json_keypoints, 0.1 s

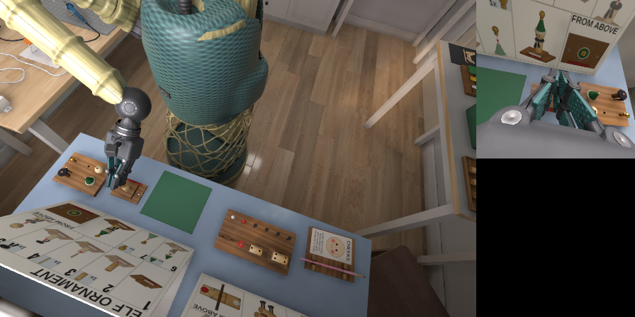R 537 193 99, 68 18 -71, 26 -97 0, 4. Base. Camera 521 574 734, -39 -24 -89, -65 76 8
{"arm": {"points": [455.3, 171.2, 184.6, 533.6, 205.2, 99.4, 539.9, 181.5, 99.3]}, "base": [0.0, 0.0, 0.000]}

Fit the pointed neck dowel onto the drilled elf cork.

{"arm": {"points": [455.5, 171.1, 179.4, 534.4, 202.8, 94.0, 539.5, 183.5, 94.0]}}
